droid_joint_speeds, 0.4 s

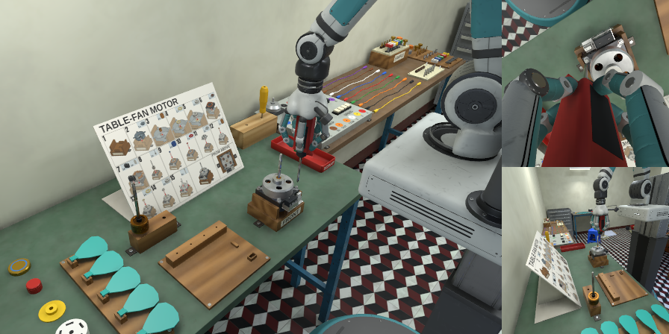R joints -12 8 138 -1 34 6, 397 72 241, 0 -1 -100, 99 12 0, 41, tips 0 -27 147, 25 -8 146, 16 22 146, -18 25 146, -27 -9 146. Torso joints 798. Base. Camera -83 823 761, 54 -62 -57, -73 -68 4

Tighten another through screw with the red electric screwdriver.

[0.00, 0.06, 0.02, 0.04, -0.09, -0.04, 0.83, 0.000, 0.000, 0.000, 0.000, 0.000, 0.000, 0.000, 0.000, 0.000, 0.000, 0.000, 0.000, 0.000, 0.000, 0.000, 0.000, 0.000, 0.000, 0.000]
